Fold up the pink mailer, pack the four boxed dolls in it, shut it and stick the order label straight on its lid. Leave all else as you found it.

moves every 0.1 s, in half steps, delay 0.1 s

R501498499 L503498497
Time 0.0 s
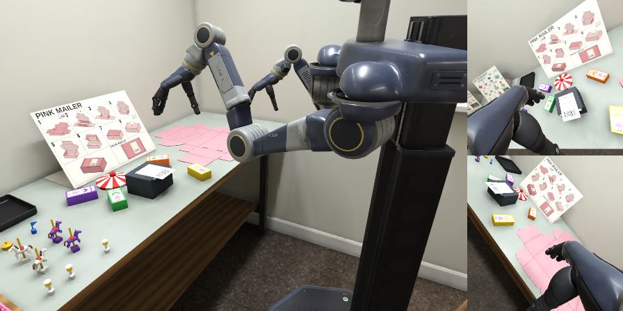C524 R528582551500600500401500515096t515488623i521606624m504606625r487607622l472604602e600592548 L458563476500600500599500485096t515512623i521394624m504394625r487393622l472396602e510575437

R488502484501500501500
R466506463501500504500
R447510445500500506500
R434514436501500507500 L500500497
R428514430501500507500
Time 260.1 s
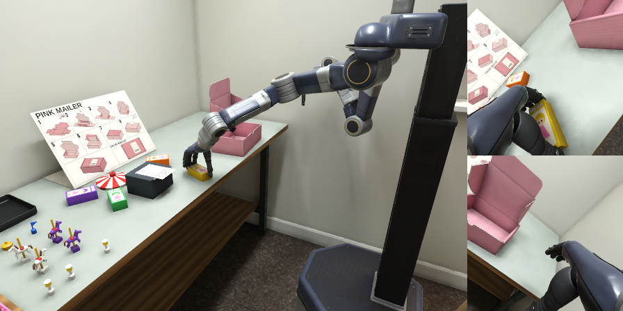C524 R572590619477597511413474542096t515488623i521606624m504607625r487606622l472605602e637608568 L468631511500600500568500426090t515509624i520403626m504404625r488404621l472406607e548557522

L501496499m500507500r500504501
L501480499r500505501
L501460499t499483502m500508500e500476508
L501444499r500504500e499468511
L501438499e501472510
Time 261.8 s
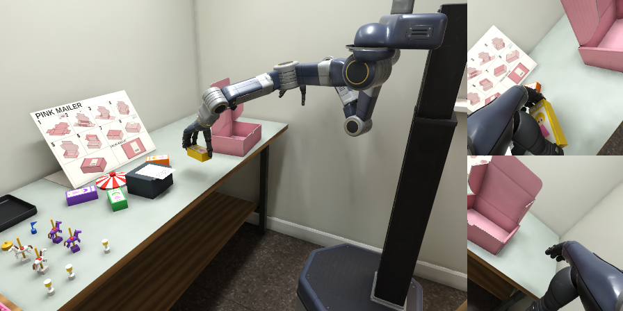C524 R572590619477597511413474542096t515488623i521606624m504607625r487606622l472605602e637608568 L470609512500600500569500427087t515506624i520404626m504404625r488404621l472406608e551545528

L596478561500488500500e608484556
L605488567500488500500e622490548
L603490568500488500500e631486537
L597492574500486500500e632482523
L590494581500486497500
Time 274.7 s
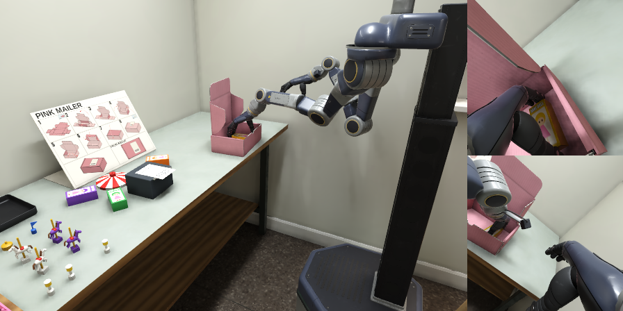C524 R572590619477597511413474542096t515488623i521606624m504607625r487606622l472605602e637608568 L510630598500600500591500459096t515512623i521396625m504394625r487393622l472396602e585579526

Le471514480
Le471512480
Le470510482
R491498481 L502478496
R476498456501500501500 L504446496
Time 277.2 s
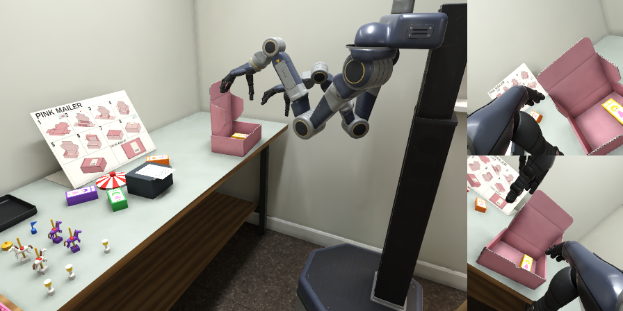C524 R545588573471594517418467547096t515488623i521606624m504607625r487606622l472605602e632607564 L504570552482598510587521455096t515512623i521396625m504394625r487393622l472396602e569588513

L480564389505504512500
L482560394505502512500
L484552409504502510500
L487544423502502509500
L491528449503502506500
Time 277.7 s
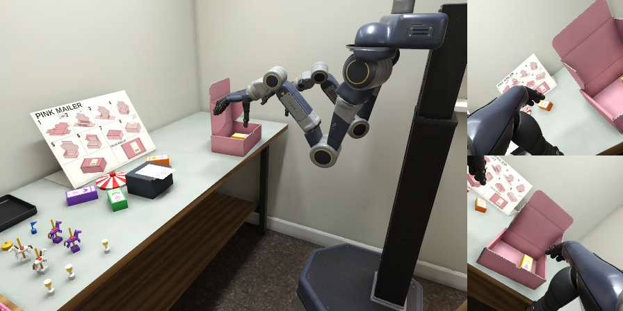C524 R545588573471594517418467546096t515488623i521606624m504607625r487606622l472605602e632607564 L498586524472595516583532454096t515512623i521396625m504394625r487393622l472396602e578604489

L500512479
hold
hold
L501498501
hold
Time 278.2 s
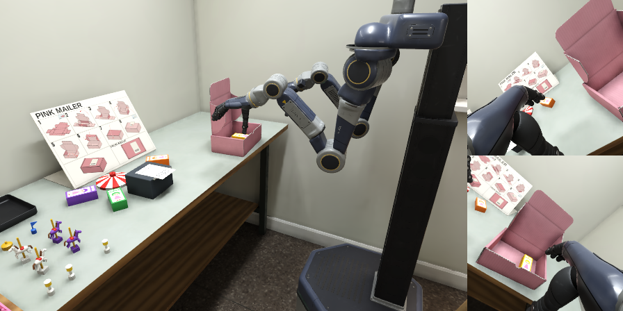C524 R545588573471594517418467547096t515488623i521606624m504607625r487606622l472605602e632607564 L497589520470594517582534453096t515512623i521396625m504394625r487393622l472396602e582606483

hold
R503500500 L503500503
hold
hold
hold
L501498499
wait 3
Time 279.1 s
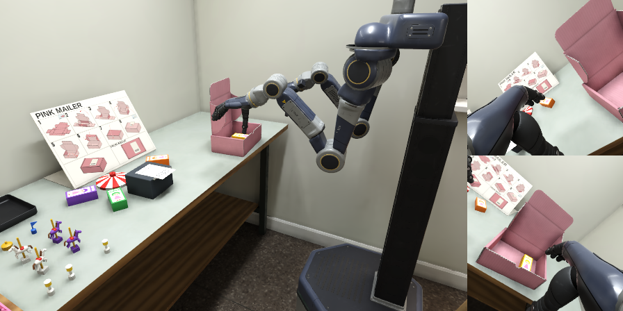C524 R545589573471594517418467546096t515488623i521606624m504607625r487606622l472605602e632607564 L497589520471594517582534453096t515512623i521396625m504394625r487393622l472396602e582606483

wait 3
B502504501
B504510503
B507517505
B509523507
B511529509
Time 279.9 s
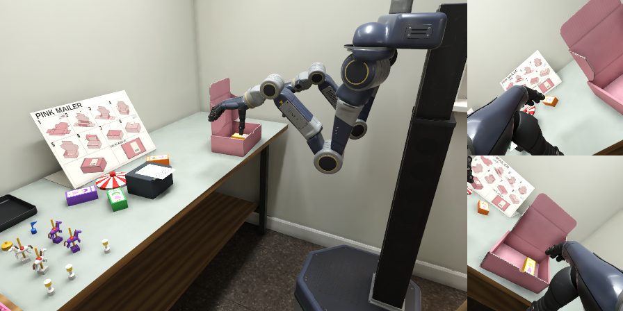C524 R538589568471594516417467545096t515488623i521606624m504607625r487606622l472605602e625607559 L491588514470594516582534455096t515512623i521396625m504394625r487393622l472396602e577606478

B513535511
B516540512
R500498497 B518544514
B519549515
B520554516
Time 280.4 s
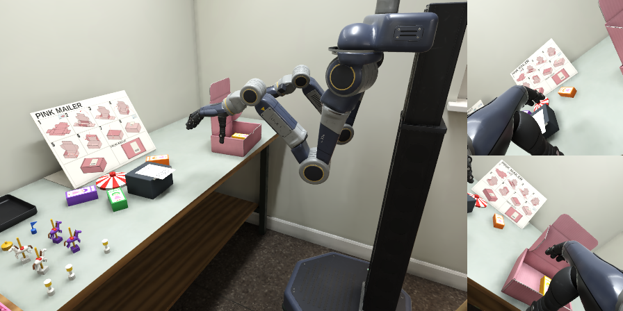C524 R519589550470594515415467542096t515488623i521606624m504607625r487606622l472605602e609607547 L475589494470594515584534458096t515512623i521396625m504394625r487393622l472396602e563606464

B522557517
B523560519
B524563519
B525565520
B526566520
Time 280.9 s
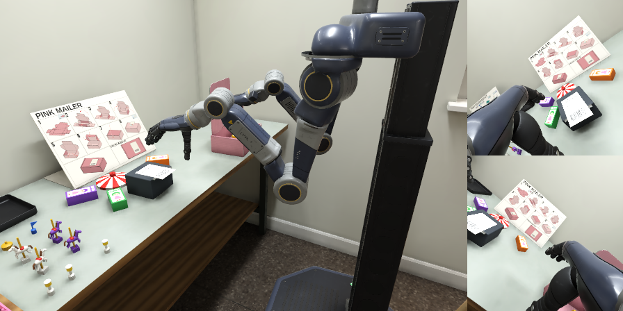C524 R489589519469594513413467536096t515488623i521606624m504607625r487606622l472605602e580607523 L449589460469594513587534464096t515512623i521396625m504394625r487393622l472396602e540606437

B526566520
B526567520
B525567521
B525565520
B524563519
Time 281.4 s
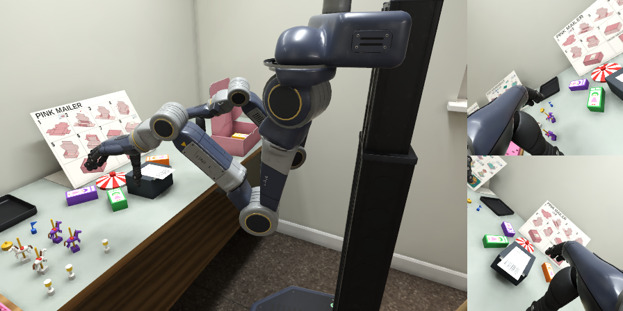C524 R458589481468594511410467529096t515488623i521606624m504607625r487606622l472605602e549607493 L422589419468594510590534471096t515512623i521396625m504394625r487393622l472396602e515606404

B523561519
B522559518
B522555517
B520551516
B518547514
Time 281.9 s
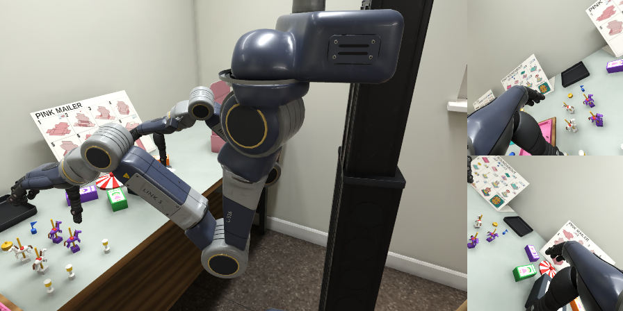C524 R432589443468594508408467522096t515488623i521606624m504607625r487606622l472605602e518607458 L401589379467594508592534478096t515512623i521396625m504394625r487393622l472396602e493606367

B516542512
B515537511
B513532510
B510526508
B507519506
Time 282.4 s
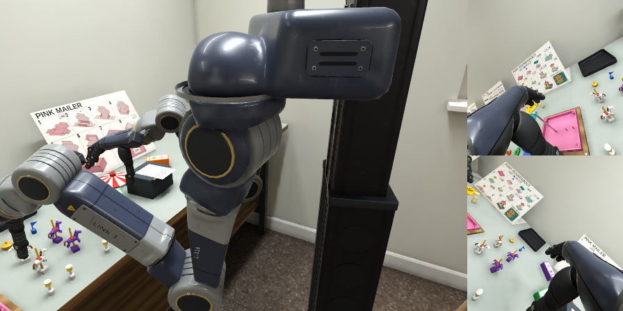C524 R419589423467594507408467518096t515488623i521606624m504607625r487606622l472605602e506607443 L391589357467594507592534481096t515512623i521396625m504394625r487393622l472396602e484606350

B505513504
B503507502
hold
hold
hold
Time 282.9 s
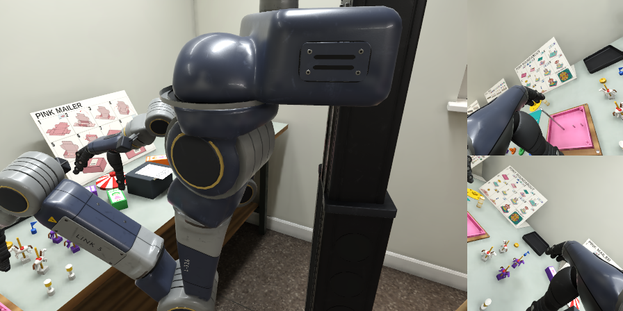C524 R416589417467594507407467518096t515488623i521606624m504607625r487606622l472605602e502607437 L388589352467594506592534482096t515512623i521396625m504394625r487393622l472396602e480606344

hold
hold
hold
hold
hold
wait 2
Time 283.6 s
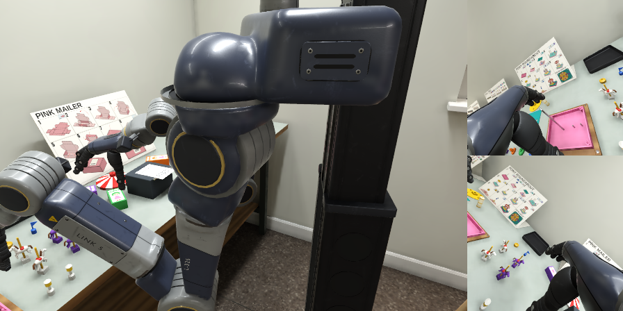C524 R416589418467594507407467518096t515488623i521606624m504607625r487606622l472605602e502607437 L388589352467594506592534482096t515512623i521396625m504394625r487393622l472396602e480606344

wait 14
Rt500498500i500502499
Rt500492496i500510495m500505497r500503498
Rt499485492i500517490m500513492r500509495l499506496
Rt501481486i500522484m500519487r500518488l499511491
Rt501484488i500514488m500517487r500519486l499514488
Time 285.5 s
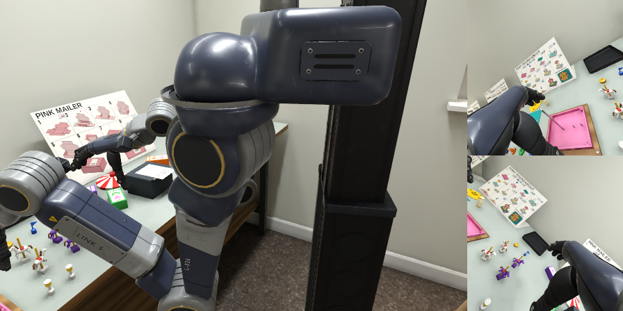C524 R416589418467594507407467518096t515476617i521619617m504616619r487613618l471608600e502607437 L388589352467594506592534482096t515512623i521396625m504394625r487393622l472396602e480606344

Rt499491492i500507493m500511491l499514487
Rt497497497r500507494
hold
Rt501500499l499504495
hold
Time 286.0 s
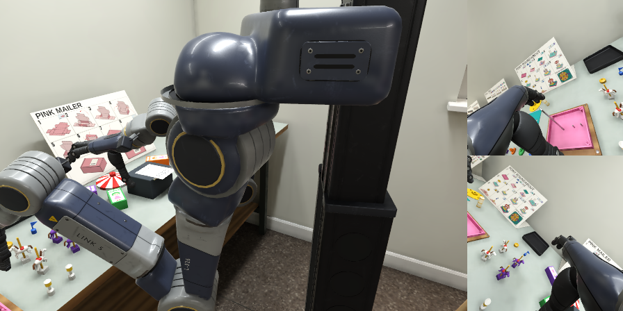C524 R416588418467594507407467518096t513464607i521630607m504630608r487630605l470622587e502607437 L388589352467594506592534482096t515512623i521396625m504394625r487393622l472396602e480606344

hold
R492502510499504499500i500499500r500499501l500500501
R484506518497510497500t500505504i500497502m500498501r500496503l501498503
R479510522497512497500t500503503i500497503m500497503r500497503
R479510525497512497500t500504503i500498501m500498501r500496504l501497503
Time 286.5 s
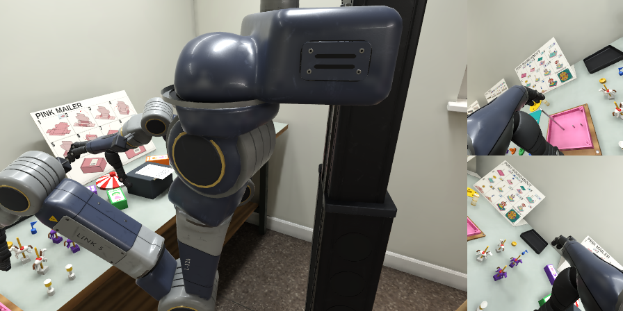C524 R413590420469595507408468522096t515466608i521628608m504629609r487628607l470623586e500607437 L388589352467594506592534482096t515512623i521396625m504394625r487393622l472396602e480606344

R475510529496514496500t500513508i499493504m500495502r500497503l501497503
R472512531496518496500t500502502i500496503m500495504r500495504l501497503
R467514535497520494500t500500501i500499502m500497504r500495504
R466514537496520493500t500501502i500496505m500495506r500494504l501498502
R463516537495520494500t500506505i500497503m500496504r500495504l500498502
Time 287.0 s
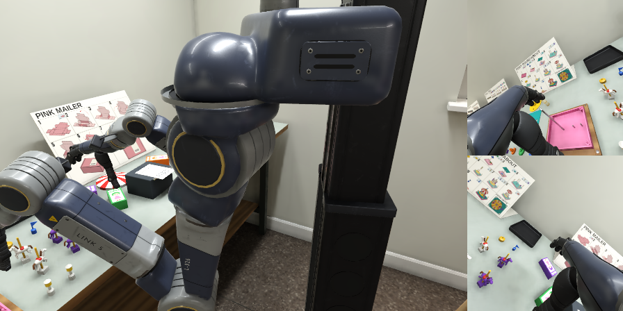C524 R404594430476597508412475539096t515472614i521622613m504623615r488620613l471618591e493605437 L388589352467594506592534482096t515512623i521396625m504394625r487393622l472396602e480606344

R463516537495520494500t500504503i500495504m500495504r500495504l500494506
R463516539496520493500t500506503i500494504m500494504r500495503l500497503
R463514539496520493500t500506504m500494504r500493504l500494505
R464514538496520496500t500507504i500494504m500494504l500495504
R464516538496520496500t500506503i500494503m500494503r500495503l500493505
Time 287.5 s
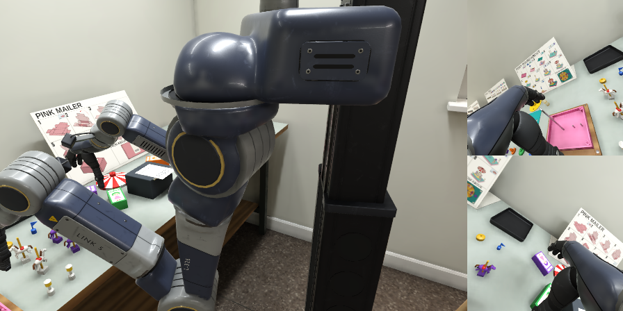C524 R395598439484598507418482555096t515481620i521615619m504615621r488612619l472610598e485602437 L388589352467594506592534482096t515512623i521396625m504394625r487393622l472396602e480606344

R464516538495520494500t500506503i500494504m500494503r500495502l500495503
R463514539495520494500t500506502i500494503m500494502r500494501l500494503
R463514539496520496500t500505502i500494503m500495502r500495501
R464516538496520496500t500507502i500495502m500495501r500494500l499498501
R464516538496520493500t500505501i500496501m500496500r500495500
